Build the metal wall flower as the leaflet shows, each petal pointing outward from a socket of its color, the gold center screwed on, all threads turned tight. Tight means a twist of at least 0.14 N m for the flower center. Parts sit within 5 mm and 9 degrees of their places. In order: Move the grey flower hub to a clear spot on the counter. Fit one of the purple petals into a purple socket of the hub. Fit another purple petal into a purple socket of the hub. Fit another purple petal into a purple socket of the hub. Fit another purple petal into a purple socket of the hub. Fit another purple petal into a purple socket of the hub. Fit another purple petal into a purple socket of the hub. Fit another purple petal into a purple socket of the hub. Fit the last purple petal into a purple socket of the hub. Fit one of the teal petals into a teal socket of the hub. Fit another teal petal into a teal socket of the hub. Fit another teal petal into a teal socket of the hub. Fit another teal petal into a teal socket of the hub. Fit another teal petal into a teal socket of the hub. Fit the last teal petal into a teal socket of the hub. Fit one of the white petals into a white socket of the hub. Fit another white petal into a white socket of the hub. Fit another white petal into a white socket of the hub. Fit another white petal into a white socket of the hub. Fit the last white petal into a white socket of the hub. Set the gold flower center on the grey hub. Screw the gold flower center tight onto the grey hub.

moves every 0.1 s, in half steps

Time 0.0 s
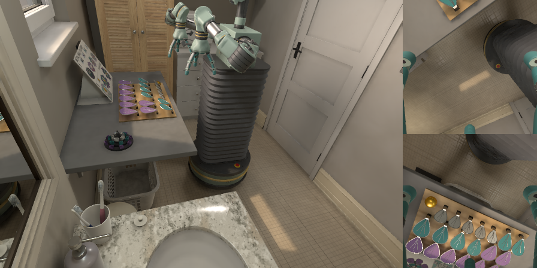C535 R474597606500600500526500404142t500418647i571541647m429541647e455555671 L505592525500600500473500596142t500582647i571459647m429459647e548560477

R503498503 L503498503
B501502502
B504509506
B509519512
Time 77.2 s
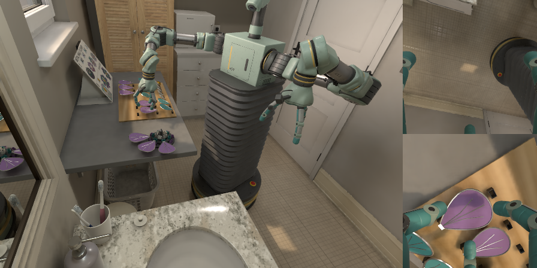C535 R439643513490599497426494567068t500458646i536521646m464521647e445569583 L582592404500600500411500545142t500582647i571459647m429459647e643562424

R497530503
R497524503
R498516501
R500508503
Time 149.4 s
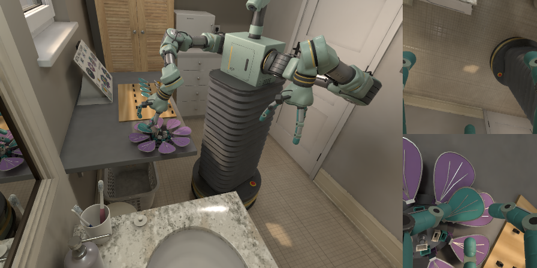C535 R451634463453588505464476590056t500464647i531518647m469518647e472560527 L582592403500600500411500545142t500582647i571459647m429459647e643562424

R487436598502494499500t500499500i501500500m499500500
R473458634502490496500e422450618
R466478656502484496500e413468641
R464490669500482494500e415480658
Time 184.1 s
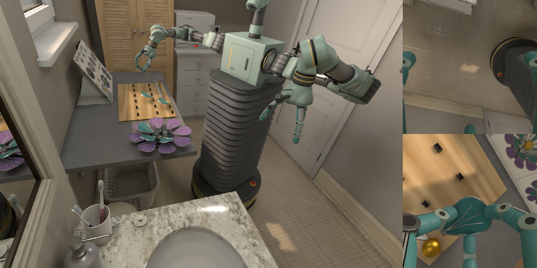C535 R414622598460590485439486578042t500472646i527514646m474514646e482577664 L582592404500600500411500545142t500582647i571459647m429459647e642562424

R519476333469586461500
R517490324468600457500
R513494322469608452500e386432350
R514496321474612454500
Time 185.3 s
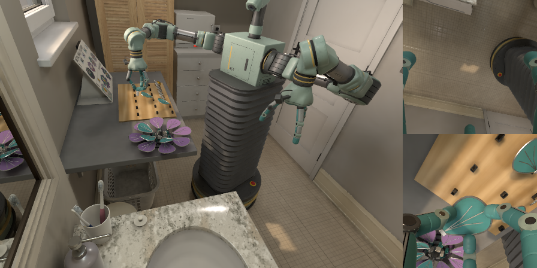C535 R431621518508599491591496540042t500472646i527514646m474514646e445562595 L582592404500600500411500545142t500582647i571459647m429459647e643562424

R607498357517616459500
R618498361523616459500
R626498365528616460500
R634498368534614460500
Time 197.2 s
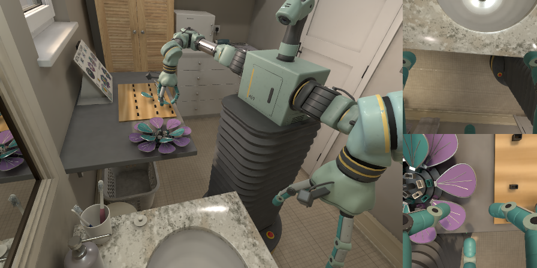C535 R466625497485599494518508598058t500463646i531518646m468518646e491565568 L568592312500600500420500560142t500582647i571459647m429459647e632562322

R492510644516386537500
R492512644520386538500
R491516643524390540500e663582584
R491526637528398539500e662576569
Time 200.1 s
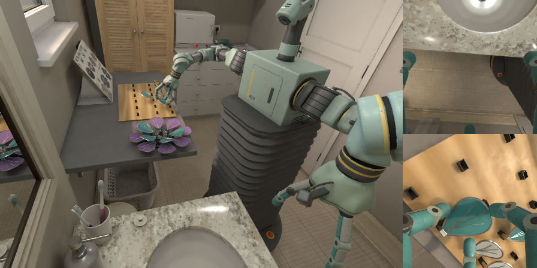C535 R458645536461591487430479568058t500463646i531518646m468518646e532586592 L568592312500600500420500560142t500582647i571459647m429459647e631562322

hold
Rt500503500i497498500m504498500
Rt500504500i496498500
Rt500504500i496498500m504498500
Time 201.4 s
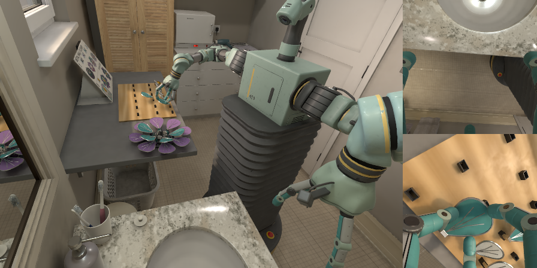C535 R458645536461591487430480568046t500475647i529517647m470517647e532587592 L568592312500600500420500560142t500582647i571459647m429459647e631562322

Rt500501499i498498499m503499499
Rt500506497i492495497m509495497
Rt500510496i486492495m514492495
Rt500512496i486492495m515492495
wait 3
R501498504498500507500
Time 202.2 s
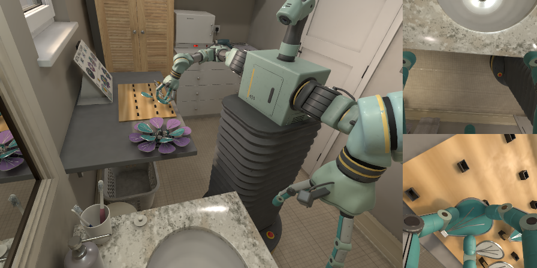C535 R458645536461591487430480568042t500475646i527515646m472515646e532587592 L568592312500600500420500560142t500582647i571459647m429459647e631562322

R505494506495500512500
R505488506495500512500
R504482505
R503474503
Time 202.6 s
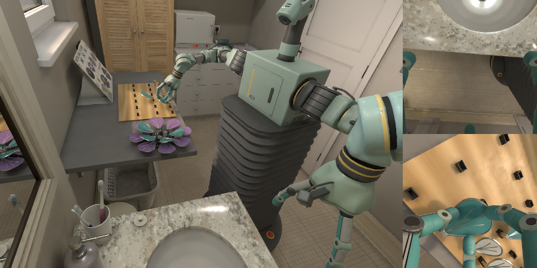C535 R459643536456589485431477569042t500475647i526516646m472515646e536588592 L568592312500600500420500560142t500582647i571459647m429459647e631562322

R501466502
R500450500
R502434499e492490499
R499412490502508499500e473484497
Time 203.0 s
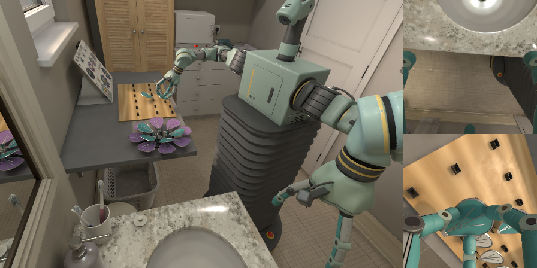C535 R458636536456589485431477569042t500476646i526516646m472516646e536587593 L568592312500600500420500560142t500582647i571459647m429459647e631562322

R493396477500518494500
R469404434501542489500
R443426391498566483500
R421456351500584482500
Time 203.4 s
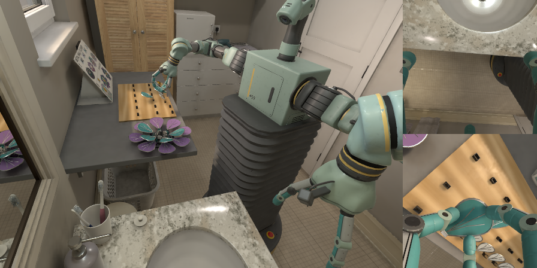C535 R453622527459591494447481583042t500476646i526516646m472516646e521580589 L568592313500600500420500560142t500582647i571459647m429459647e631562322

R414476334503596485500
R437490332505600490500
R469494339507602496500e322420300
R516496354508604503500
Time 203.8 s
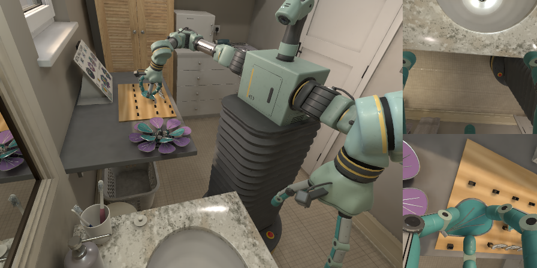C535 R443621502469594517495481598042t500476646i526516646m472516646e486564563 L567592312500600500420500560142t500582647i571459647m429459647e631562322

R556496367509604508500
R583500378512602514500
R591510385514596517500e430482306
R569532403513576515500e450498335
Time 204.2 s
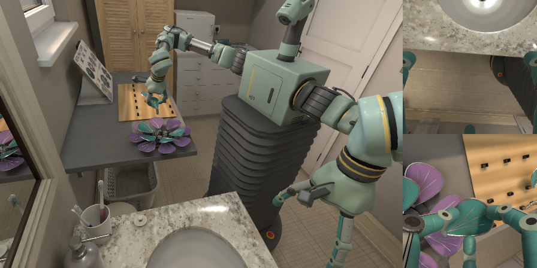C535 R455621483478590538547476585042t500476646i526516646m472516646e470558534 L568592312500600500420500560142t500582647i571459647m429459647e632562322

R544558425510552512500e464526370
R519570455
R509570479
R503552495
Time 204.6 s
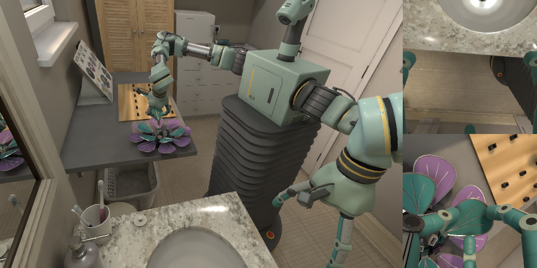C535 R458632475481587545561475575042t500476646i526516646m472516646e466562517 L568592312500600500420500560142t500582647i571459647m429459647e632562322

hold
hold
hold
hold
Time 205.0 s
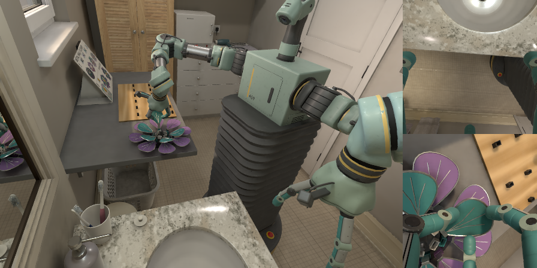C535 R458634475481588544561475575042t500476646i526516646m472516646e465565517 L568592312500600500420500560142t500582647i571459647m429459647e632562322

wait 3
R501498504
hold
R501498504
hold
hold
R501508504499500498500
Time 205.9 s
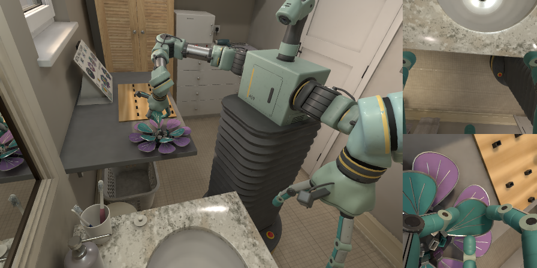C535 R458634475481588544561475575042t500476646i526516646m472516646e465565517 L568592312500600500420500560142t500582647i571459647m429459647e632562322

R501516504500498497500
R501522504
R500520503
R501516502
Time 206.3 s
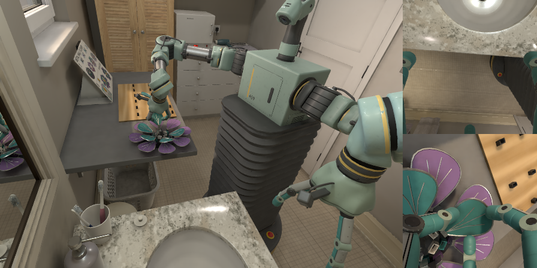C535 R458638475482588544560474576042t500476646i526516646m472516646e465567517 L568592312500600500420500560142t500582647i571459647m429459647e632562322

R501514502
R503512503
R501510504
R500506503
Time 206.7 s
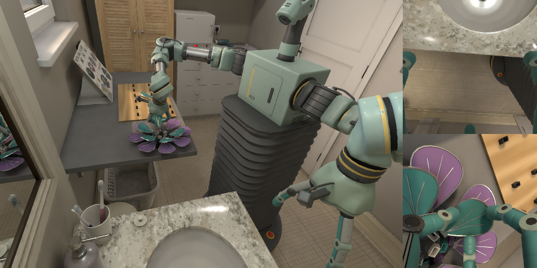C535 R458640475482588544560474576042t500476646i526516646m472516646e465568517 L568592312500600500420500560142t500582647i571459647m429459647e632562322

hold
hold
hold
R501504502
R503508503
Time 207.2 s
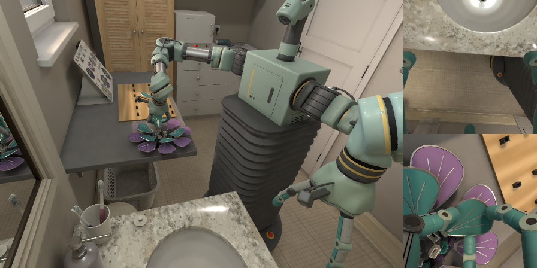C535 R458640475482588544560474576042t500476646i526516646m472516646e465569517 L568592312500600500420500560142t500582647i571459647m429459647e632562322

R503512503
R501510504t500511495
Rt500506497i491494496m511494496
Rt500496499i498498499m503499499
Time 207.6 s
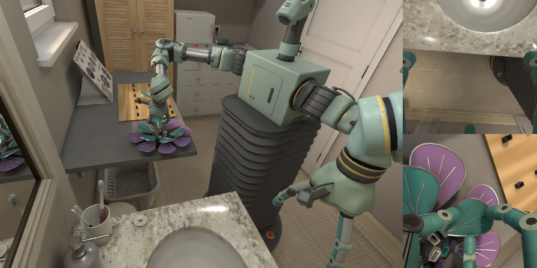C535 R458642475482588544560475576042t500475646i527516646m472516646e465570517 L568592312500600500420500560142t500582647i571459647m429459647e632562322

Rt500490500i503501500m498502500
R501500502t500489501i504503501m497503501
Rt500491501m496503501
Rt500497500
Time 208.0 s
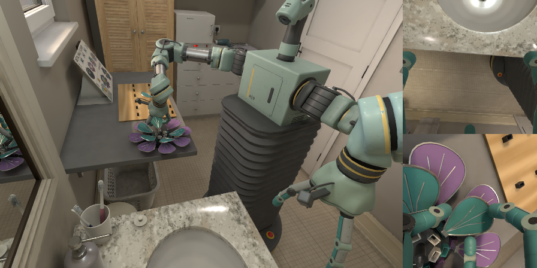C535 R458642475482588544560474576055t500464647i530518647m470518647e465570517 L568592312500600500420500560142t500582647i571459647m429459647e632562322

Rm499500500
R501496502
R505482496
R506464492
R505440496
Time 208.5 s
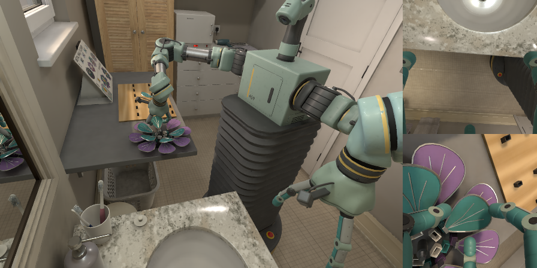C535 R459640474482588544560474576055t500465646i531518647m469518647e465569516 L568592312500600500420500560142t500582647i571459647m429459647e632562322

R499422511497496500500
R488424550492482494500
R476436592485466486500t500498501i501501500m499501500
R465458628476444478500
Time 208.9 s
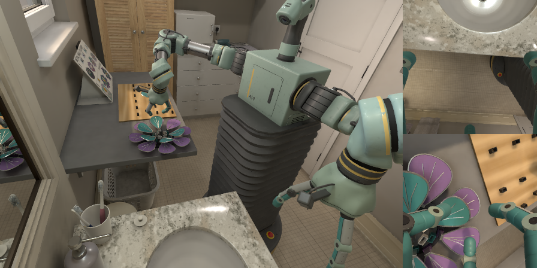C535 R457629482481590538551476583057t500464647i531518647m469518647e467561525 L568592312500600500420500560142t500582647i571459647m429459647e632562322

R458478650468428472500t500499500
R454490661467414471500
R453496665471406472500
R452496668480402483500
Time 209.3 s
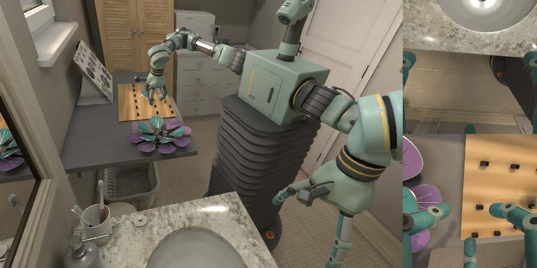C535 R450627505484598514506487599058t500463646i532519647m468519647e483563559 L568592313500600500420500560142t500582647i571459647m429459647e632562322

R451498669490400498500
R454500670497400515500
R455502668501400528500
R457506664500406537500
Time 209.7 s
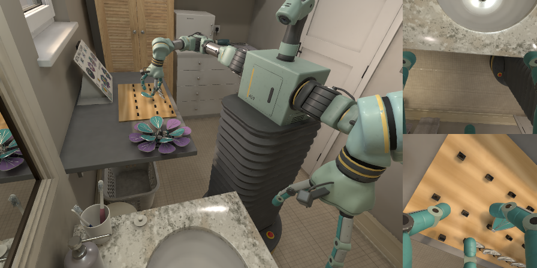C535 R442628531474596499456489589058t500463646i532519647m468519647e504572579 L568592312500600500420500560142t500582647i571459647m429459647e632562322

R459516657499416538500e628562569
R465532636499436530500e595546545
R468546610500458518500e558534524
R472554572501478510500
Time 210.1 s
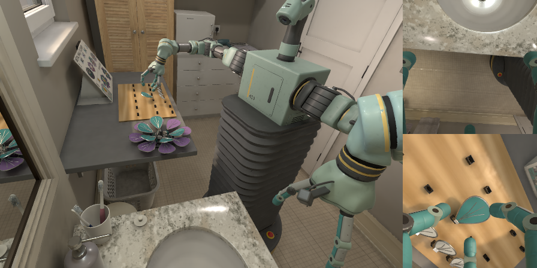C535 R436633551462592488431481570058t500463646i532519647m468519647e521580589 L568592313500600500420500560142t500582647i571459647m429459647e631562322

R474552541
R483538517
hold
hold
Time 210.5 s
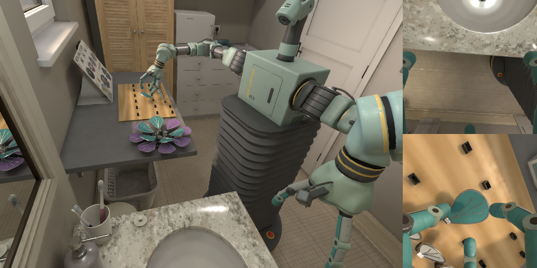C535 R433639555461591487430480568058t500463646i532519647m468519647e521581589 L568592313500600500420500560142t500582647i571459647m429459647e631562322

hold
hold
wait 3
R502496499
R502496496
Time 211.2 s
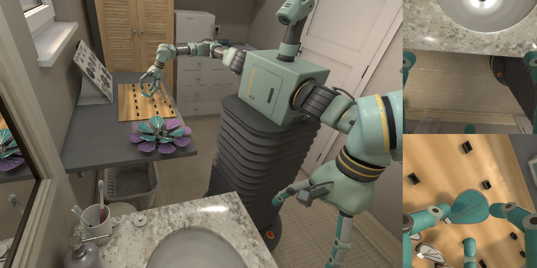C535 R433639555461591487430480568058t500463646i532519647m468519647e521581589 L568592313500600500420500560142t500582647i571459647m429459647e631562322

hold
hold
hold
hold
R496510498
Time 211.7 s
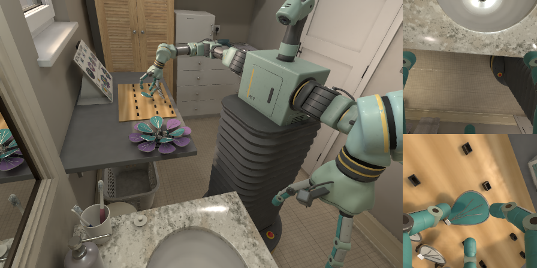C535 R433639554461591487430480568058t500463646i532519647m468519647e521580588 L568592313500600500420500560142t500582647i571459647m429459647e631562322

R489522496501498502500
R486530496
R487528498
R490522498
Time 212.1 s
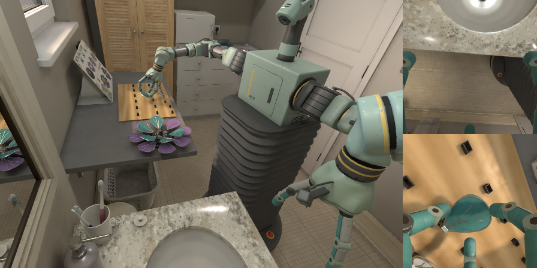C535 R430643553461591487429479568058t500463646i532519647m468519647e518580587 L568592313500600500420500560142t500582647i571459647m429459647e631562322

R494514500
R497508500
R500502500
hold
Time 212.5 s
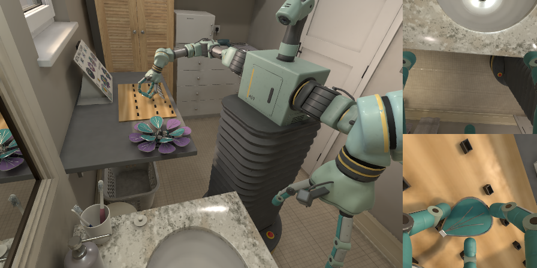C535 R430645553461591487429479568058t500463646i532519647m468519647e517579587 L568592313500600500420500560142t500582647i571459647m429459647e631562322

Rt500504500i496497499m504497499
Ri495496499m505497499
Rt500505500i495497500m505497500
Rt500505500i501500500m504498500
Rt500502499i497498499m503498499
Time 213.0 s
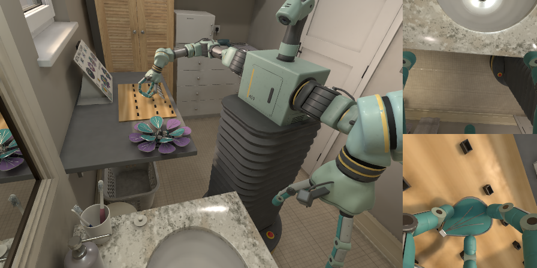C535 R430645553461591487429479568049t500468647i529517647m472516647e517579587 L568592313500600500420500560142t500582647i571459647m429459647e631562322

Rt500504498i492495497m507496497
Rt500505498i491495497m508495497
Rt500506499i492495498m507496498
Ri491495498m508496498
Rt500505499i489495497m509495497
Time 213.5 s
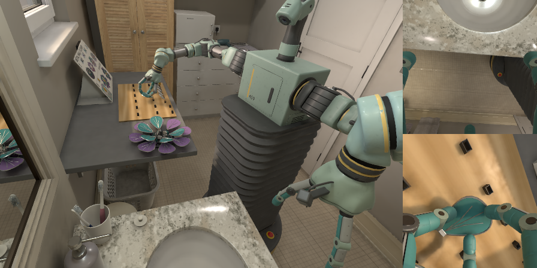C535 R430645553460591487429479567043t500472645i527515646m474514646e517579587 L568592313500600500420500560142t500582647i571459647m429459647e631562322

Rt500506498i488494496m511494496
Rt500507498i487494495m512494496
Ri486493495m513493496
Rt500508497i485492494m514493495
R506496500497500505500t500509497
R507494502495500512500m514492494
R508488503
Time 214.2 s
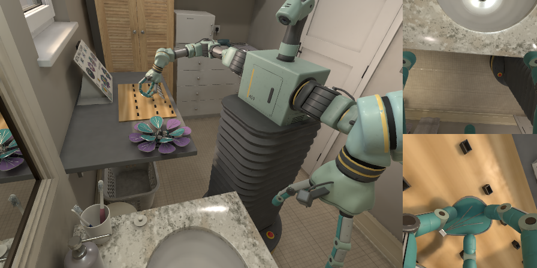C535 R430645553459590487430478568042t500472646i527515646m474514646e519580588 L568592312500600500420500560142t500582647i571459647m429459647e631562322

R507482502
R503474500
R503466500
R503452500
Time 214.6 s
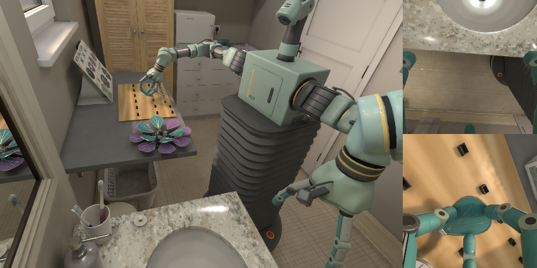C535 R430642554456588485430476568042t500472646i527514646m474514646e521581589 L568592313500600500420500560142t500582647i571459647m429459647e631562322

R503434500500502500500e504500502
R503414495499506498500e496498498
R505400485496514495500
R506404452493534485500
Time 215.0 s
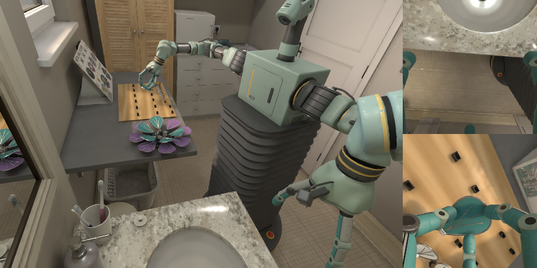C535 R430630553456589486432477570042t500472646i526514646m474514646e521580589 L568592313500600500420500560142t500582647i571459647m429459647e631562322

R505422417488558474500
R497448384487580466500
R490472369487594464500
R487486363491600465500
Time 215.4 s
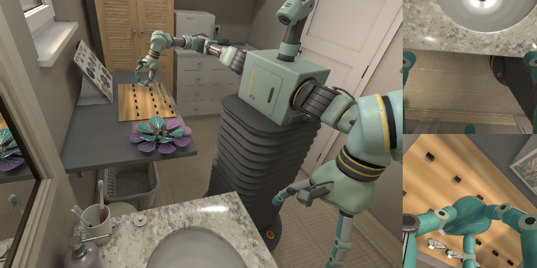C535 R430621539466594494459491591042t500472646i526514646m474514646e508573582 L568592313500600500420500560142t500582647i571459647m429459647e631562322

R490494363495604467500
R498496367499604472500e377444382
R512496370503606473500e388452377
R530496379507606478500e406460383
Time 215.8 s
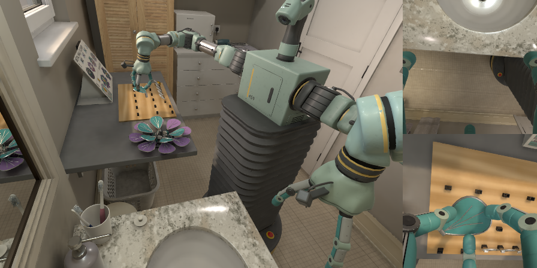C535 R429621518483598506512496599042t500472646i526514646m474514646e488564565 L568592312500600500420500560142t500582647i571459647m429459647e631562322

R548496384511608482500e420470386
R572498393517606486500
R591498400521606487500
R612498409526606491500
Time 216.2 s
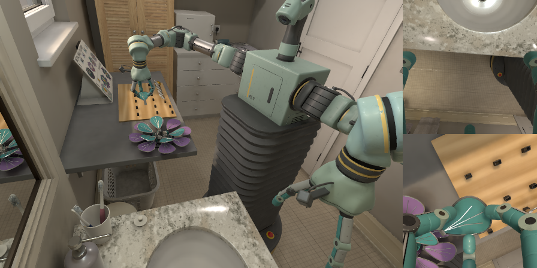C535 R439621501500598519562486577042t500472646i526514646m474514646e477560549 L568592312500600500420500560142t500582647i571459647m429459647e632562322

R624498414529606494500
R635500418534604497500
R640500421537602500500
R639506417539594503500
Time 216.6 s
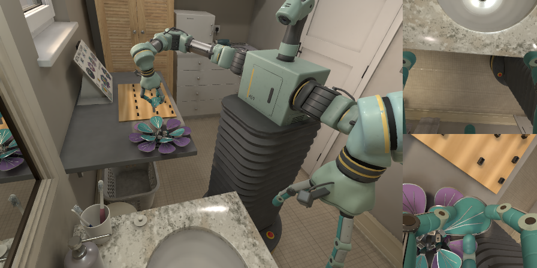C535 R459621487516594531592475529042t500472646i526514646m474514646e471561536 L568592312500600500420500560142t500582647i571459647m429459647e632562322

R629516417538582504500
R597540429530558504500
R563562448518536503500
R533570471508518501500
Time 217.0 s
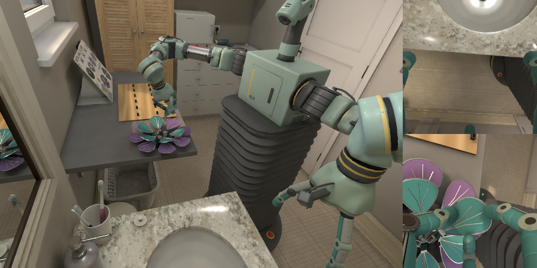C535 R476625475527588539596475489042t500472646i526514646m474514646e466569523 L568592312500600500420500560142t500582647i571459647m429459647e632562322

R514566488
R506544498
hold
hold
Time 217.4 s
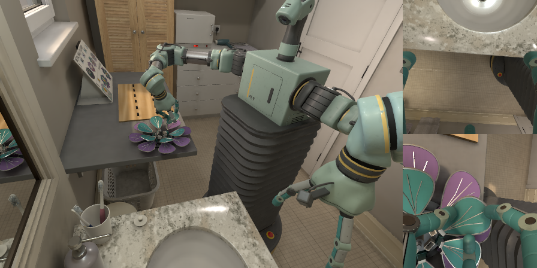C535 R478634474528587539596475486042t500472646i526514646m474514646e466575521 L568592312500600500420500560142t500582647i571459647m429459647e632562322

hold
hold
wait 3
R501500504
R500500506
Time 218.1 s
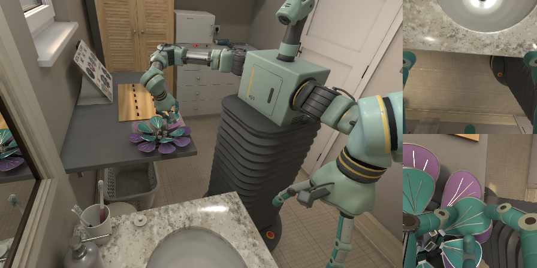C535 R478634474528588539596475486042t500472646i526514646m474514646e466576521 L568592312500600500420500560142t500582647i571459647m429459647e632562322

hold
hold
R501498504
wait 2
R501506502
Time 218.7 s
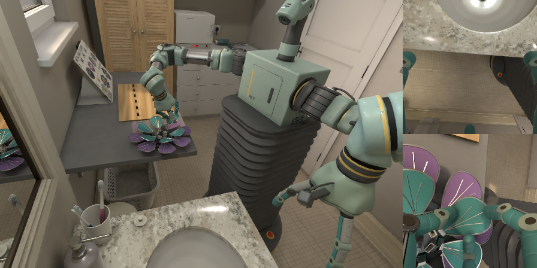C535 R477635474528588539596475486042t500472646i526514646m474514646e466576521 L568592312500600500420500560142t500582647i571459647m429459647e632562322

R503514500497502500500
R503520500
R501518502
R501516502500500500500
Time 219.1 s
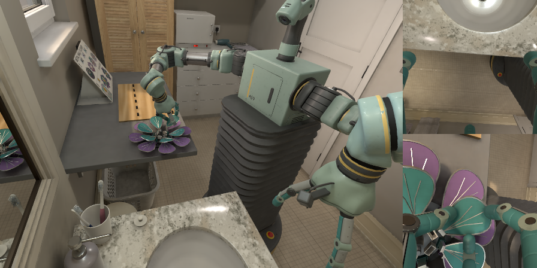C535 R478638474529588538596475485042t500472646i526514646m474514646e466578521 L568592312500600500420500560142t500582647i571459647m429459647e632562322

R500514503
R501512502
R501510502
R503506503
